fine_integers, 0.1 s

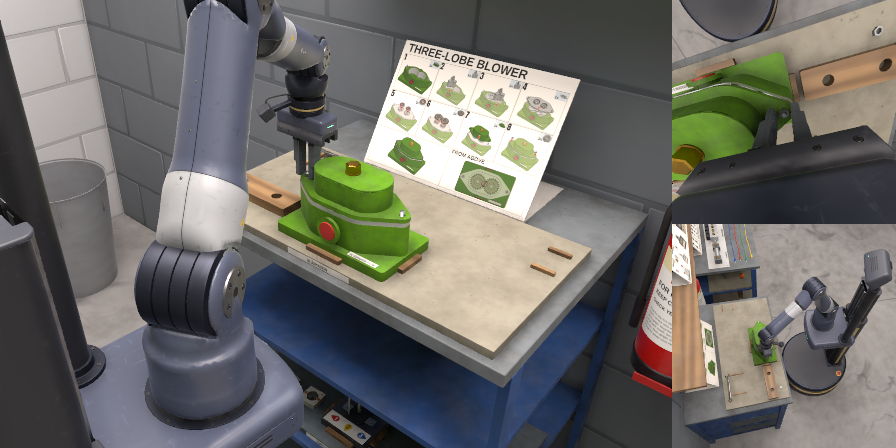R 470 242 127, 0 1 -100, -11 99 1, 21. Base. Camera -256 -579 685, 59 61 -53, 72 -70 0
47039,24241,12684,1718,-31345,-190,2119,0,0,0

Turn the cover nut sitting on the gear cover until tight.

47026,24226,12540,9557,-29956,-173,2118,2,-6,0
